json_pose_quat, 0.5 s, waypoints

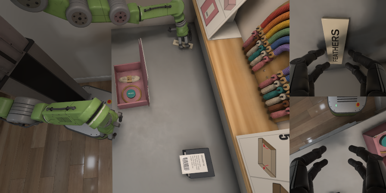R 443 -120 120, 1 0 -100, 0 100 0, 52, tips 19 -34 146, 18 34 147, -18 34 147, -18 -34 146. L 671 537 23, 44 0 -90, -1 100 0, 54, tips 18 32 147, 18 -39 147, -18 -27 147, -18 27 147. Base. Camera 629 -172 799, -13 32 -94, 95 31 -2
{"right": {"position": [0.443, -0.120, 0.120], "rotation": [0.004, 0.002, 1.000, 0.002], "gripper": 0.052, "thumb": [0.019, -0.034, 0.146], "index": [0.018, 0.034, 0.147], "middle": [-0.018, 0.034, 0.147], "ring": [-0.018, -0.034, 0.146]}, "left": {"position": [0.671, 0.537, 0.023], "rotation": [0.226, -0.004, 0.974, 0.000], "gripper": 0.054, "thumb": [0.018, 0.032, 0.147], "index": [0.018, -0.039, 0.147], "middle": [-0.018, -0.027, 0.147], "ring": [-0.018, 0.027, 0.147]}, "base": [0.000, 0.000, 0.000]}

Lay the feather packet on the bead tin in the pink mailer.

{"right": {"position": [0.444, -0.120, 0.120], "ring": [-0.018, -0.033, 0.146]}, "left": {"position": [0.669, 0.536, 0.018], "rotation": [0.224, -0.005, 0.975, -0.001], "gripper": 0.045, "thumb": [0.018, 0.023, 0.146], "index": [0.018, -0.038, 0.147], "middle": [-0.018, -0.018, 0.147], "ring": [-0.018, 0.018, 0.147]}}
